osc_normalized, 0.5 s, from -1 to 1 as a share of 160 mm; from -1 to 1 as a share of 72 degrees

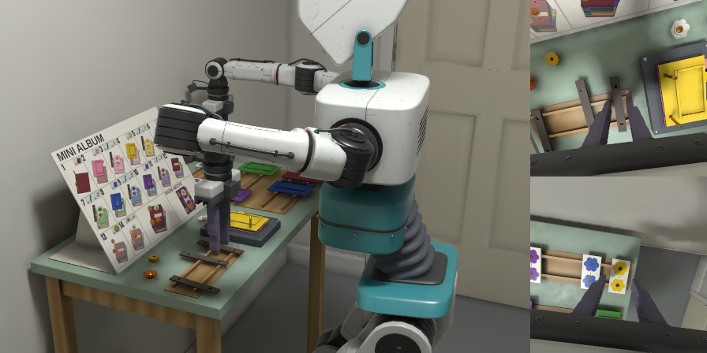R 599 -458 39, 0 -1 -100, -8 -100 1, 52. L 366 106 14, 0 0 -100, -16 -99 0, 30. Base. Camera -188 1409 728, 30 -88 -36, -95 -32 0

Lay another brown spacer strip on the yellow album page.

[0.000, 0.000, 0.000, 0.000, 0.000, 0.000, 0.18, -0.001, 0.000, -0.009, 0.000, 0.000, 0.000, 0.78, 0.000, 0.000, 0.000]
